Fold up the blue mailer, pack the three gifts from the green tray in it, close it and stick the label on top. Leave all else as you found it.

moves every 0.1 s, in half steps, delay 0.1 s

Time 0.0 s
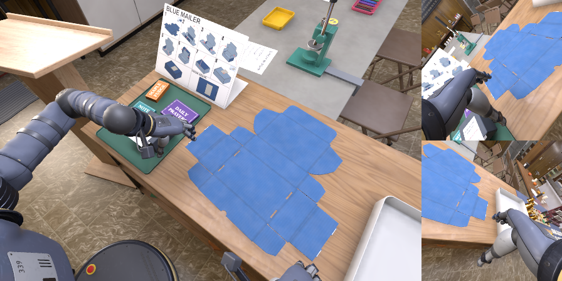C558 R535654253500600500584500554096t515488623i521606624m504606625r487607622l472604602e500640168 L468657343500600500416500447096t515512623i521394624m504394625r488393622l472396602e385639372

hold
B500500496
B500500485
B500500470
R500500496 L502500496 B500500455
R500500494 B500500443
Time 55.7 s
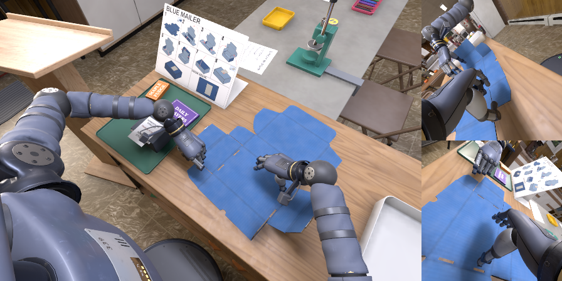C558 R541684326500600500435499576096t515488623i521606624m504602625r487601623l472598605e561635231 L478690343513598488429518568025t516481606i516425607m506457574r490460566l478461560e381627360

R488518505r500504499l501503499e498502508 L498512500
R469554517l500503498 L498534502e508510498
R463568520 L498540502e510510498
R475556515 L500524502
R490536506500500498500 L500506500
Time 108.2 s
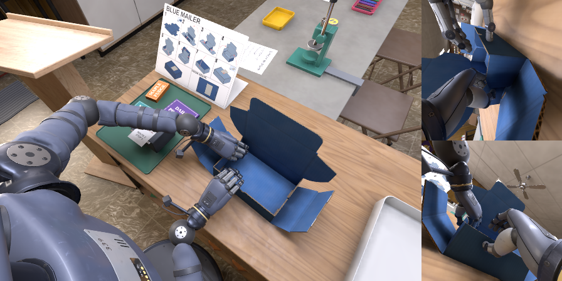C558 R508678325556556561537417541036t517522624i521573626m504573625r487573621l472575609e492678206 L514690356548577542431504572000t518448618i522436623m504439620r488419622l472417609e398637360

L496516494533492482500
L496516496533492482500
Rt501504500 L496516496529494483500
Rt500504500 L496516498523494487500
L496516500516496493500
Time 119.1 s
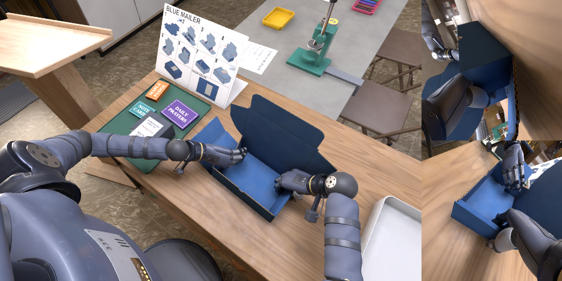C558 R557694316505600496423506564024t515533624i521572625m504572625r487570622l473566610e555645229 L513689356557547568425495566000t519448618i523436623m504438621r488419622l472417609e390654343

R500498498513500513500t503526489i500486497
R498498498524498503500i500488497m500494498l500498499e500512464
R498496500534498492500t502516493i499489496m500495499r500498500
R496498498539498486500t502515493i499488496
R496498498539498486500r500498500l500499500
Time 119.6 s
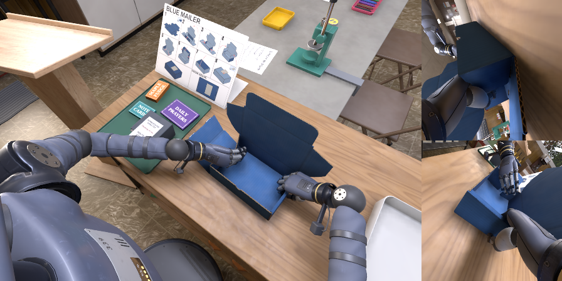C558 R557694316502599517423491563004t516545620i521564624m504564624r487566621l472566609e554649219 L513689357557546568425495566000t519448618i523435623m504439621r488419622l472417609e390654343

R498498498537496486500t502516493i500488496m500494498r500498500
R498496500537496486500
R500496500537496484500r501498500
R500494498537494482500t501519491i499489497r501497500
R500494498537494484500t499521490i499490497l500499500
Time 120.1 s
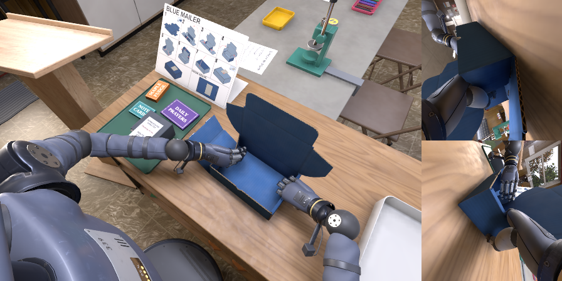C558 R557693316514587547419483556005t519542622i521561623m504562623r488563621l472566609e549654206 L513688356557545568425496566000t519448618i523435623m504439621r488419622l472417609e390654343

R500498498533494486500
R500502498522494491500t495523489i499492497r500498499
R498510498
R498512498t492524488i500493498r500498499l500499500
R498512498t491524488i500494498r500499500
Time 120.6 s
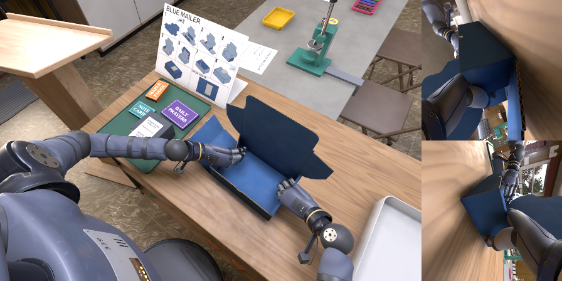C558 R557692317520577560417481553005t523540623i520560623m504561623r488561621l472565609e547656203 L513688356558545568425496566000t519447618i522435623m503438621r488419622l472417609e390655343

hold
Rt490524488m501498499l500499500
R498512498510492496500
R498520498t489523488r500498499
R496530498512492495500
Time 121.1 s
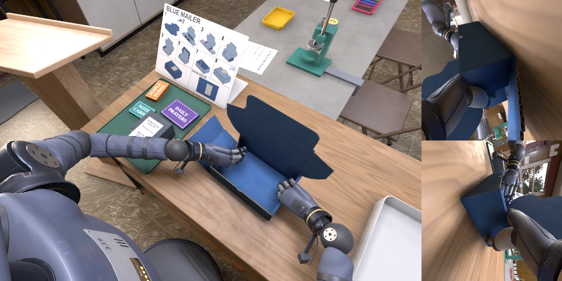C558 R558692317520578559417481553005t521540623i521560623m505561623r488561621l472564609e547656203 L513688356558545568425496566000t519447618i522435623m503439621r488419622l472417609e390655343

R496540496514492493500
R496544494514492491500t500525488i500492497l500499500
R496538494512492493500
R496528492508492496500
R496526492508494500500
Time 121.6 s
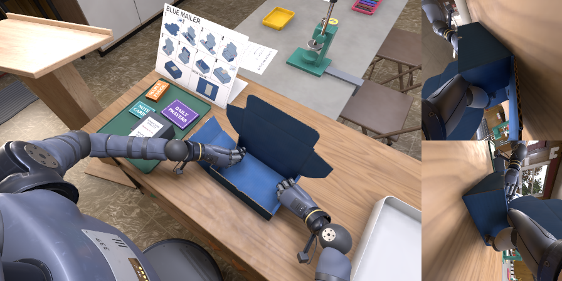C558 R558693318522576561417482552005t520540623i521560623m505561623r488561621l473564609e546657203 L513689356557546568425496566000t520448618i523435623m504439621r488419622l472417609e390654343

hold
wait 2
Rt499522490i499494498m499498500r500499500
Rt498515494i499497499m499500500
R496528492510492494500t497510496i500499500m500501501r499500500
R496532492512492493500t497507498i500501501m500502501
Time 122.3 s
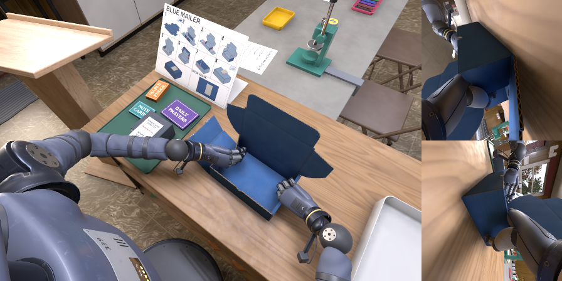C558 R558693317521577561417481553006t520540623i520560623m504561623r488562621l472564609e546657203 L513689356557546568425495566000t520448618i523435623m504439621r488419622l472417609e390654343

R494540492512492493500t496505498i500502501m500502501
R494548490512492493500t496504499i500502501m500502501
R494540490508492494500t496503499i500502500r501500500
R496528490504494496500t496503499i500501500m500501500
R496518490504494496500t497502499i500501500m500501500r500501501
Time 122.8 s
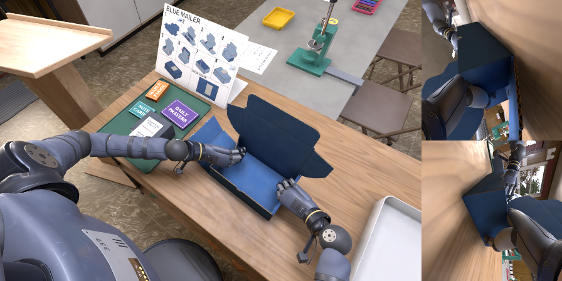C558 R558693318520576562417480552011t518538623i521564624m504564625r487562621l472564609e546657203 L513689356557546568425495566000t520448618i523435623m504439621r488419622l472417609e390654343

R498508492504494496500
R498506494t498502500
Rm500501500r500499500
hold
hold
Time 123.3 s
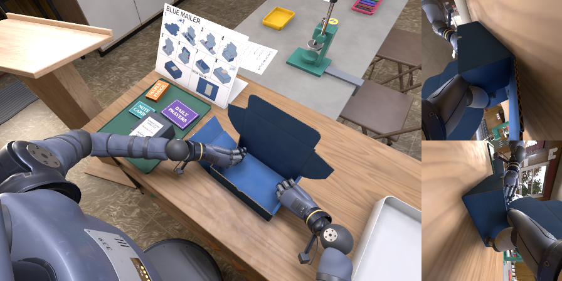C558 R557692317520576562416481551014t517536624i521565625m504565625r487563622l472563609e546657203 L513689356557546568425495566000t520447618i523435623m504439621r488419622l472417609e390654343

R498518494504496498500i500501500
R498526494506496498500r500499500
R498530494506498496500t499503499
R498534494504498494500i500499500
R498546494504496494500t498502499
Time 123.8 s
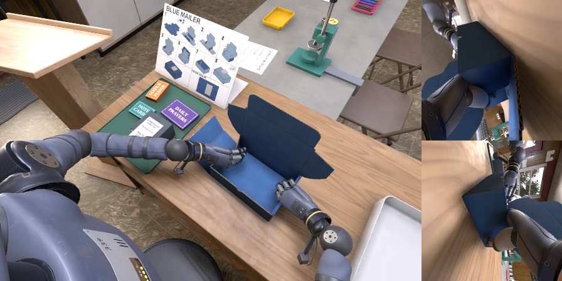C558 R557692317521574564417479551015t517536624i521567625m504565625r487561622l472563609e545658202 L513689356557546568425495566000t520447618i523435623m504439621r488419622l472417609e390654343

R496554494506494494500
R498544492504496494500
R500530492500496494500
R500518494500496496500
R500508496502496496500
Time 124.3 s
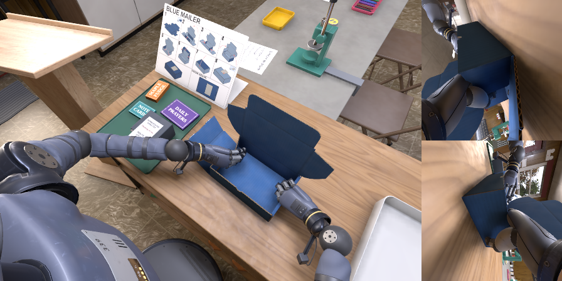C558 R557693317519576562417480551015t515536624i521566625m504565625r487561622l472563609e546658203 L513689356557546568425495566000t520447618i523435623m504438621r488419622l472417609e390654343

R500506496504496496500
hold
hold
R498504498496502500500 L502504504502500500500t501484490i499511496m501508495
R498500500486504501500 L504504502500500500500t500494497i500504499m500503499
